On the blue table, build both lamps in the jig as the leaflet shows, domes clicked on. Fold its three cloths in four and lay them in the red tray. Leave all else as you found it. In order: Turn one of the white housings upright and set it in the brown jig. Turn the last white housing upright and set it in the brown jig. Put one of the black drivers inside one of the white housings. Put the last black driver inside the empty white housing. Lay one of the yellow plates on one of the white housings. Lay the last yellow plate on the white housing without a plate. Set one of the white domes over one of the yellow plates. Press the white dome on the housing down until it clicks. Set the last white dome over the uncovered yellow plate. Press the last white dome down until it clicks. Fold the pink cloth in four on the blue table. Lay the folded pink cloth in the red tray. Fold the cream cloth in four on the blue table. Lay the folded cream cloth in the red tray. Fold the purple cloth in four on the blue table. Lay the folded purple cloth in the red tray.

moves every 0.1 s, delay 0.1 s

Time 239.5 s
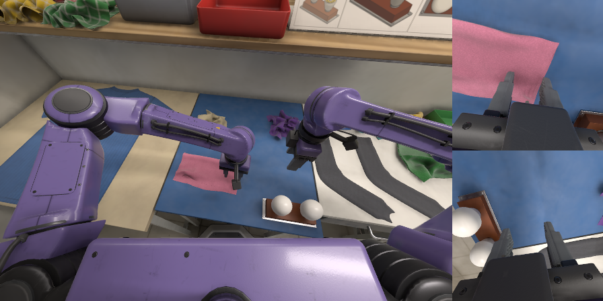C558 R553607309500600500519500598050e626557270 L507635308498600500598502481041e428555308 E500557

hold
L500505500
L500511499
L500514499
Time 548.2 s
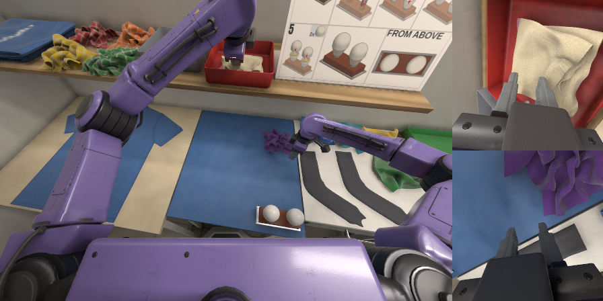C558 R582659346500600500552500586034e622573279 L509561377509573567489568428030e435560310 E500557

L492507489
L489501486
L489499485e486504499
L491493488
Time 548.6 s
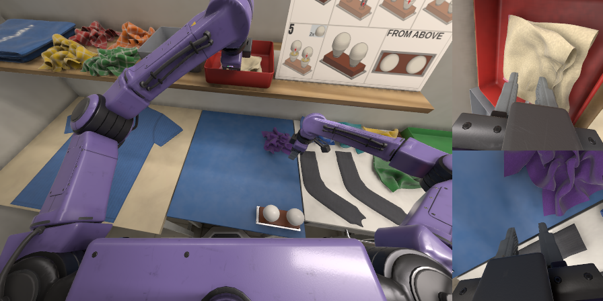C558 R582659346500600500552500586034e622573279 L507564374510573568489568428030e431561309 E500557

L495487493
L498482496
L499480497
L499480496
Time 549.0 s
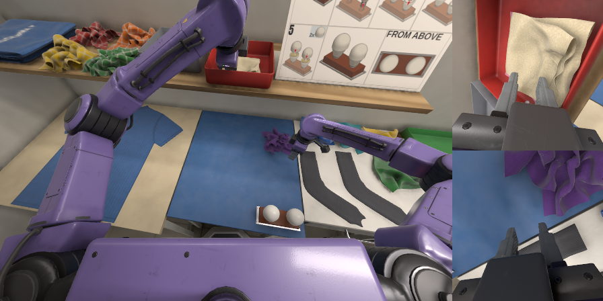C558 R582659346500600500552500586034e622573279 L504560371510573568489568428030e430560309 E500557

L499480496e503490498
L499481496e503491498
L499483496e505493499
L499486497e501493498
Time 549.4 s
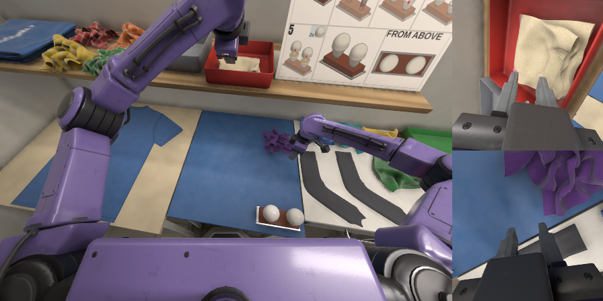C558 R582659346500600500551500586034e622573279 L504553369510573568489568428030e431556308 E500557

L500491498
L500495499
L500498499
hold
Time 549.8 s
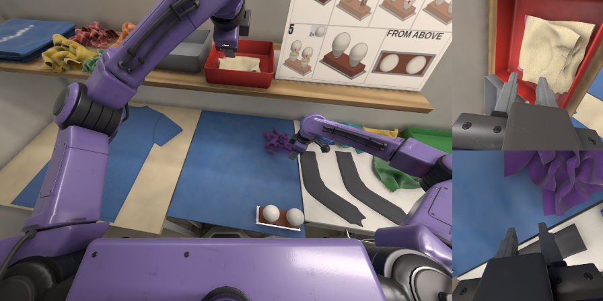C558 R582659346500600500552500586034e622573279 L504549369509573567489568428030e431553308 E500557

hold
L494499498498500500510
L486497495497500500500
L475495491494500501500
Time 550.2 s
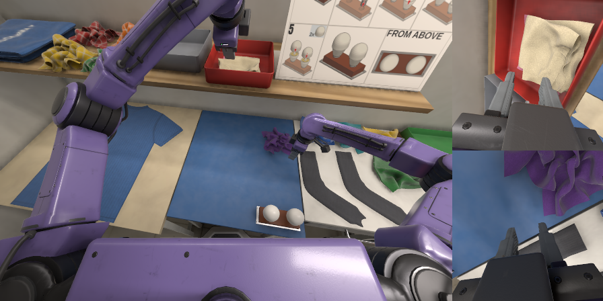C558 R582659346500600500552500586034e622573279 L503549368509574567489567427040e431553308 E500557

L466493487492500501500e478494495
L459492482489501502500
L455493477488501502500
L453495471486501502500
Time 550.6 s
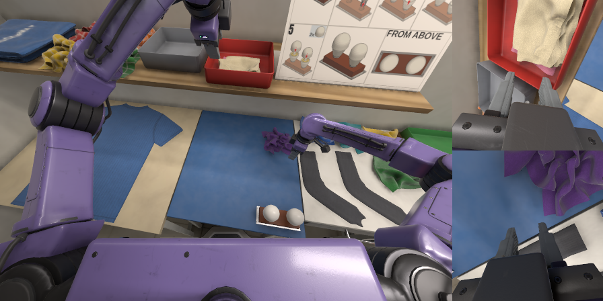C558 R582659346500600500552500586034e622573279 L489547362509581558488558420040e421550305 E500557

R500501501500500500496 L454497467485501503500e464485482
R504505509 L455500463483502503500
R508509517 L458503462483503503500
R512514524 L460510462482503503500e464482472
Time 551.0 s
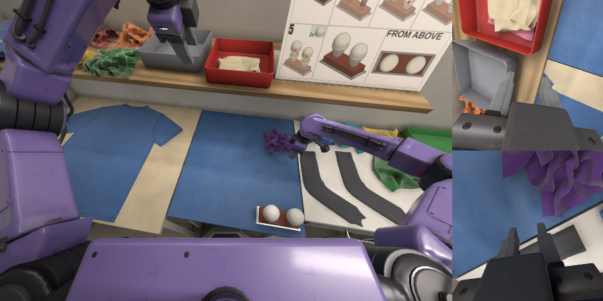C558 R582660348500600500551500586030e622573280 L476546352507590544485545412040e411546300 E500557

R512517524 L463517464482502503500
R510519519501500499500 L466526466482501503500
R506519512502500499500e493511507 L470534469482500503500
R502517505 L473541471482500504500
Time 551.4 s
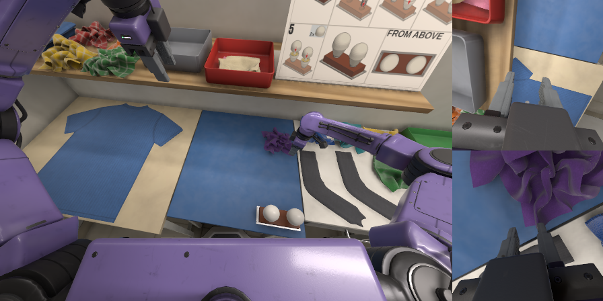C558 R586667356501600500551500586030e617576286 L462554338505597522481523404040e396543289 E500557

R501514502 L476544473482500503510
R500511501 L480546476484501500500e477522489
R500510500 L484548479487501496500e477529490
R500507500 L490550483490501491500e476539490
